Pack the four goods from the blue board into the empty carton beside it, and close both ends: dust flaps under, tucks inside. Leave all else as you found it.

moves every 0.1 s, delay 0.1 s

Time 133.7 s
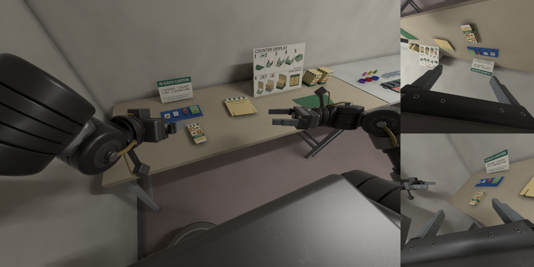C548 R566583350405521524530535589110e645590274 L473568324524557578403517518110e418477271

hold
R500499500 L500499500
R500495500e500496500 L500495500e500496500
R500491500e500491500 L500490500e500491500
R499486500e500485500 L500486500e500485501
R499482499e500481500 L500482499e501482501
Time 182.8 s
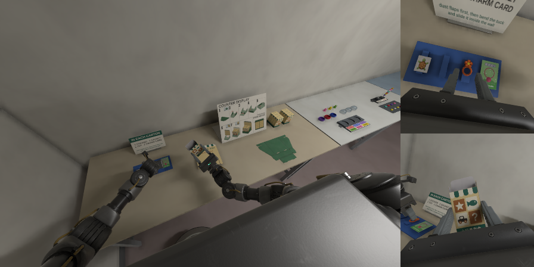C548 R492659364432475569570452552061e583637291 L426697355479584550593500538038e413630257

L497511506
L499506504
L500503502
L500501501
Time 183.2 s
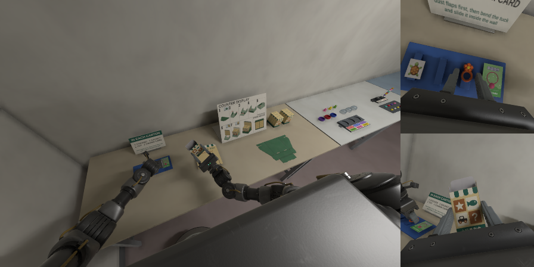C548 R492659364432475569570452552061e583637291 L424702358480584550593500537038e416629260

hold
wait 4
L499500499
hold
hold
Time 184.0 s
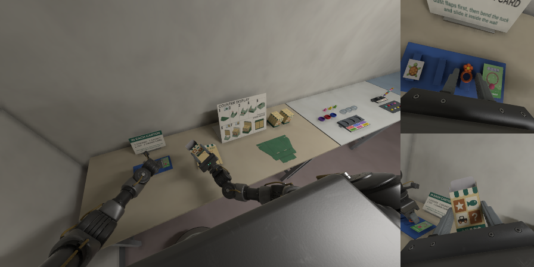C548 R492659364432475569570452552061e583637291 L424702359480584550593500537038e416629261

hold
L500500500500500500497
L500500500500500500496
hold
L500500500500500500497
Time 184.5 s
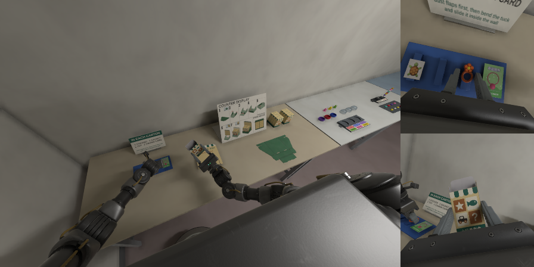C548 R492659364432475569570452552061e583637291 L424702358480584550593500537034e416629261

hold
L500500500500500500497
hold
L500500500500500500497
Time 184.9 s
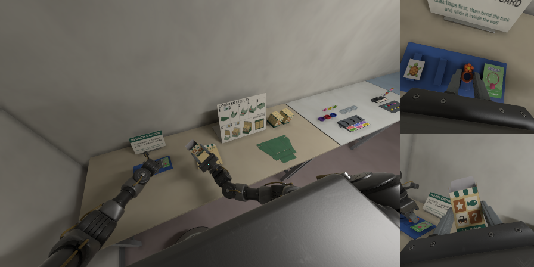C548 R492659364432475569570452552061e583637291 L424703358480584550593500537028e416629261

hold
hold
L500498499
L502488497
L503477493500502501500
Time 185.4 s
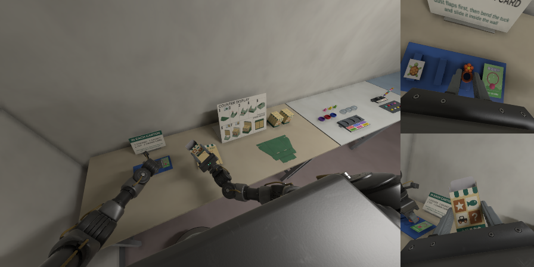C548 R492659364432475569570452552061e583637291 L424701358480584550593500537027e415629260

L508468491500509505500
L514465490499518511500
L521467492499527518500e475490501
L524471493498533522500e475484509
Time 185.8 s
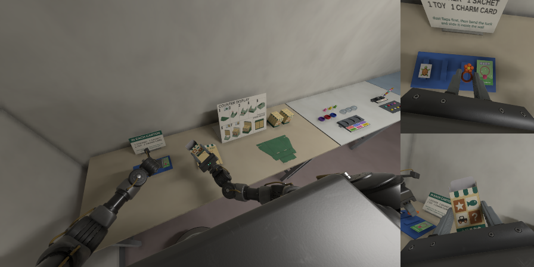C548 R492659364432475569570452552061e583637291 L428689355480582553597510522027e410630256

L526473494498536525500
L526473494497537526500
L526473494498536527500
L526472494498535528500
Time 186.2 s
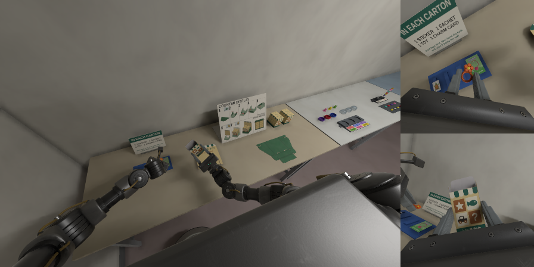C548 R492660364432475569570452552061e583637291 L440678352480577561583546469027e399621263

L526472493498534529500
L526473494498533529500
L527473494498533530500
L527472494498533531500
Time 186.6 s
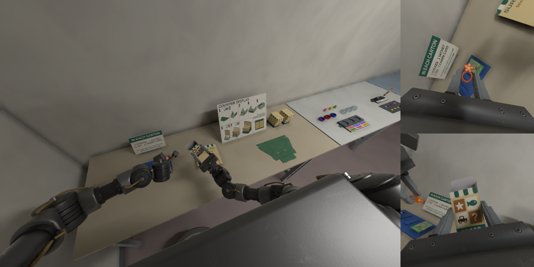C548 R492660364432475569570452552061e583637291 L449668350480571567544568441027e397613270

L526472493498532532500
L526473493498530532500
L527473494498529533500
L527472495498529533500
